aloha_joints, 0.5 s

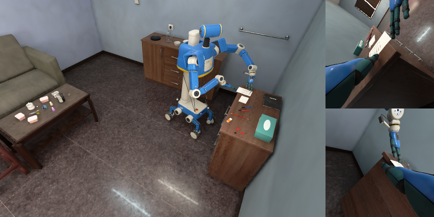R joints 22 25 -58 125 9 -74 34, 388 64 224, 9 8 -99, 75 66 12, 30, tips 55 104 74, 27 144 96, 5 154 102. L joints 36 76 -53 103 96 -33 -48, 557 275 258, 27 4 -96, -41 91 -8, 31, tips 55 -104 75, 26 -145 95, 3 -154 102. Torso joints 507. Base. Camera 998 -1588 1427, -52 52 -68, 71 71 1
[0.625, 1.333, -0.918, 1.805, 1.671, -0.576, -0.840, 0.32, 0.055, -0.104, 0.075, 0.026, -0.145, 0.095, 0.003, -0.154, 0.102, 0.382, 0.432, -1.009, 2.189, 0.166, -1.295, 0.587, 0.31, 0.055, 0.104, 0.074, 0.027, 0.144, 0.096, 0.005, 0.154, 0.102, 0.507, 0.000, 0.000, 0.000]

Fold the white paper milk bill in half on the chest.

[0.622, 1.366, -0.948, 1.863, 1.629, -0.560, -0.790, 0.30, 0.056, -0.104, 0.075, 0.028, -0.142, 0.099, 0.008, -0.154, 0.099, 0.382, 0.432, -1.008, 2.187, 0.166, -1.294, 0.586, 0.31, 0.055, 0.104, 0.074, 0.027, 0.143, 0.096, 0.005, 0.154, 0.101, 0.507, 0.000, 0.000, 0.000]
